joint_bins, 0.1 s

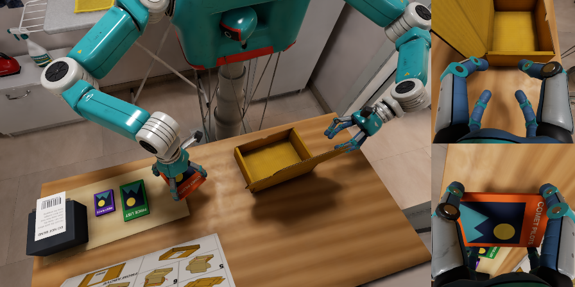R joints 52 64 -46 102 -99 92 -115, 463 -331 104, 3 5 -100, 93 -35 1, 126, tips 0 -73 123, 69 0 123, 0 69 123, -66 0 123. L joints 53 54 -55 89 -67 55 -104, 503 150 101, 5 -76 -65, -68 -50 53, 59, tips 0 36 123, 36 0 123, 0 -36 123, -36 0 123. Torso joints 481. Base. Camera 723 -302 708, -47 14 -87, 30 95 -1

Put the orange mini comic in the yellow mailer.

134 121 126 130 128 129 118 229 128 128 128 128 128 128 128 128 128 128 128 128 128 128 128 128 128 128 128 120 128 128 128 128 128 128 128 128 128 128 128 128 128 128 128 128
